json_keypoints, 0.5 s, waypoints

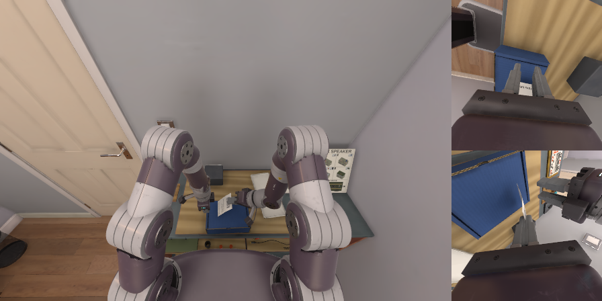R 363 -22 200, 29 66 -69, -8 73 67, 0. L 356 96 151, 4 -1 -100, 99 10 4, 27. Base. Camera 24 0 860, 72 0 -70, 0 -100 0
{"right": {"points": [328.4, -101.8, 282.4, 364.1, -29.5, 193.0, 362.5, -14.7, 206.6]}, "left": {"points": [351.7, 97.7, 271.0, 379.5, 98.8, 152.0, 333.1, 94.0, 150.2]}, "base": [0.0, 0.0, 0.000]}

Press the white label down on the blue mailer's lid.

{"right": {"points": [317.2, -105.2, 280.4, 353.9, -32.5, 191.7, 353.5, -18.1, 205.6]}, "left": {"points": [352.2, 92.0, 266.7, 375.2, 93.6, 146.7, 328.5, 91.2, 146.8]}, "base": [0.0, 0.2, 0.000]}
